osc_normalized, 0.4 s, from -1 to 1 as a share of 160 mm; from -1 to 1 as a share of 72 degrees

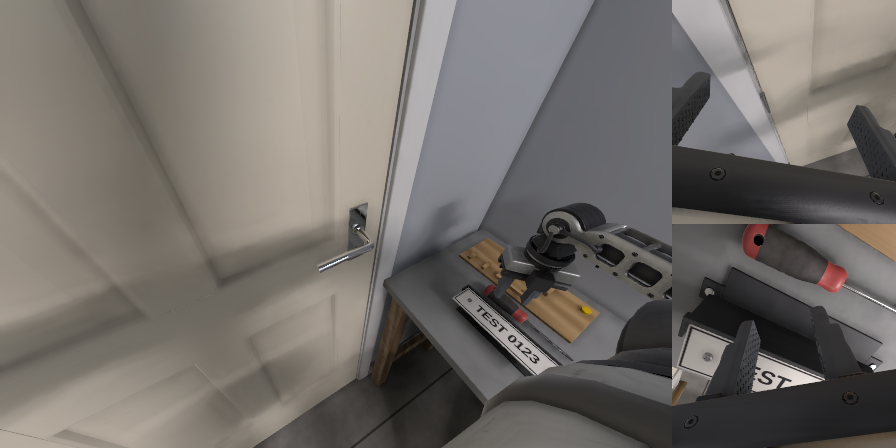R 224 -520 887, 0 0 -100, -71 -71 0, 42. L 222 445 1326, 83 -15 -54, -34 -90 -28, 110. Base. Head -26 41. Camera 116 -37 1365, 68 -33 -66, -44 -90 0

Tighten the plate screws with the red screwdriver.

[-0.082, -0.152, 0.001, -0.004, 0.004, 0.428, 0.24, 0.000, 0.000, 0.000, 0.000, 0.000, 0.000, -1.00, 0.000, 0.000, 0.000, 0.000, 0.000]
